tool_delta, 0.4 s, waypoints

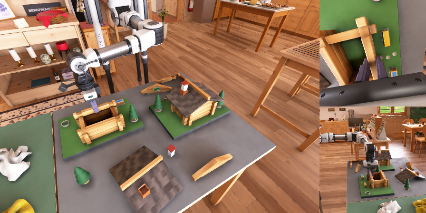R -293 482 518, 1 100 1, -49 0 87, 17. Base. Camera 1372, 0 67 74, 100 0 0

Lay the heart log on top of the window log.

R500500507501501500513 B500500500
